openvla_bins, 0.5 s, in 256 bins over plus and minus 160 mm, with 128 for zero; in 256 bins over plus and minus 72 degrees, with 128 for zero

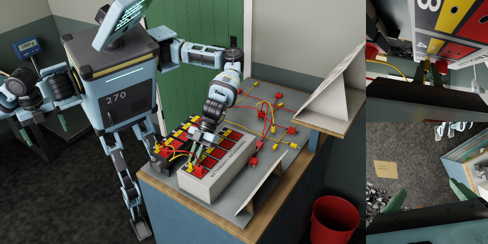R -464 42 1068, 11 79 60, 85 -39 36, 110. L 37 146 1152, -37 93 1, 77 31 -56, 14. Base. Camera 936, -11 -79 -60

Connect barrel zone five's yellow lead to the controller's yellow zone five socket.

128 128 128 128 128 128 255 127 135 132 129 128 128 0 128 128 128
